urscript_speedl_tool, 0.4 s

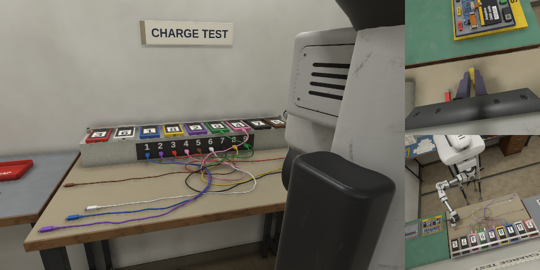R 449 371 813, 56 81 17, 29 0 -96, 11. Base. Camera 410, 0 33 94, 100 0 0

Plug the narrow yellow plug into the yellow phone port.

speedl(in_tool([-0.074, -0.072, -0.221, 0.49, 0.01, -0.72]), a=5)
rq_move(255)
set_base([0.000, 0.000, 0.000])
